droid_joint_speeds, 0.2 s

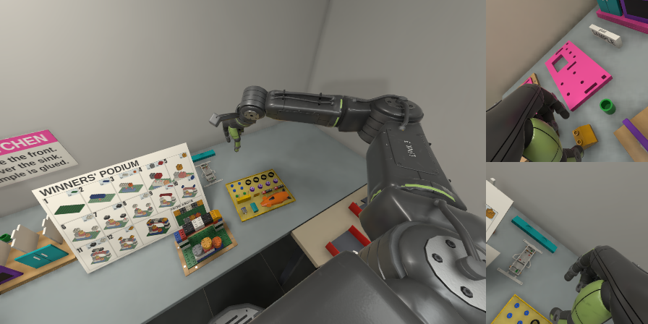R joints 92 57 -91 104 62 -65 53, 551 -260 1034, 0 -1 -100, 100 1 0, 28, tips 15 17 124, 15 76 125, 6 44 74, -10 40 66, -21 39 59. L joints 58 60 -75 61 43 -71 97, 500 602 839, 1 -1 -100, -12 -99 1, 27, tips 15 -18 124, 15 -76 125, 6 -43 74, -10 -41 66, -21 -39 59. Torso joints 465. Base. Camera 95 -40 1438, 62 -36 -70, -50 -87 0

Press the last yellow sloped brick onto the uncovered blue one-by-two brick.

[0.00, 0.00, 0.00, 0.00, 0.00, 0.00, 0.00, 0.71, 0.000, 0.000, 0.000, 0.000, 0.000, 0.000, 0.000, 0.000, 0.000, 0.000, 0.000, 0.000, 0.000, 0.000, 0.000, 0.00, 0.00, 0.00, 0.01, 0.00, -0.01, 0.01, 0.72, 0.000, 0.000, 0.000, 0.000, 0.000, 0.000, 0.000, 0.000, 0.000, 0.000, 0.000, 0.000, 0.000, 0.000, 0.000, 0.000, 0.000, 0.000, 0.00]
